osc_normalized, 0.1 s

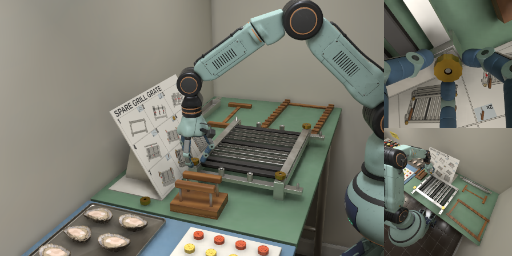R 524 22 79, 0 0 -100, 96 27 0, 35, tips 0 -26 146, 22 13 147, -22 13 147. Base. Camera 328 1188 664, 16 -91 -38, -99 -15 -4

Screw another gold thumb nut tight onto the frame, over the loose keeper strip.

[0.000, 0.000, 0.000, 0.000, -0.002, 0.327, 0.50, 0.000, 0.000, 0.000, 0.000, 0.000, 0.000, 0.000, 0.000, 0.000, 0.000, 0.000, 0.000]
